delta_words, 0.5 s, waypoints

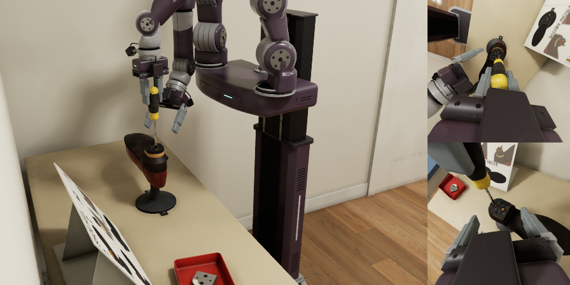R -171 520 1330, -31 72 -63, -90 0 44, 94. L -187 412 1277, 0 100 -1, -80 -1 -60, 32. Base. Camera 795, 0 40 92, 100 1 0

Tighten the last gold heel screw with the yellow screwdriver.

R right 0 L right 2 down 3 away 1 cw 66 tipright 1 close 32 B500500500
